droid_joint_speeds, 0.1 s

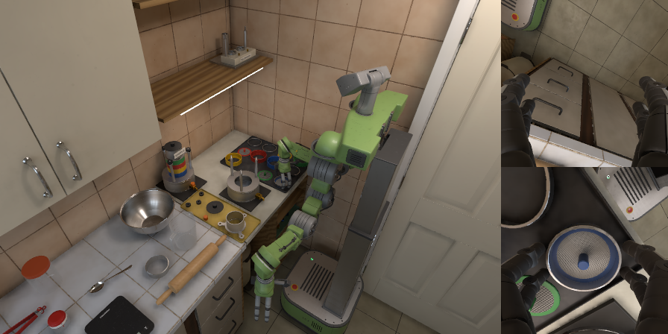R joints -24 -31 70 74 120 148 3, 395 -60 25, 0 -1 -100, -77 64 0, 93, tips 19 -55 147, 18 54 147, -18 55 147, -18 -55 147. L joints 90 -6 72 51 109 160 -44, 77 638 100, 0 0 -100, -45 89 0, 126, tips 18 74 147, 18 -74 147, -18 -74 147, -18 74 147. Torso joints 751. Base. Camera -210 1144 1221, 44 -64 -63, -82 -57 0

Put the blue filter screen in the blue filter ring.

[-0.01, -0.05, 0.18, -0.07, -0.11, 0.14, -0.11, 0.25, 0.000, 0.000, 0.000, 0.000, 0.000, 0.000, 0.000, 0.000, 0.000, 0.000, 0.000, 0.000, 0.00, 0.00, 0.00, 0.00, 0.00, 0.00, 0.00, 0.00, 0.000, 0.000, 0.000, 0.000, 0.000, 0.000, 0.000, 0.000, 0.000, 0.000, 0.000, 0.000, 0.000, 0.000, 0.000, 0.00]
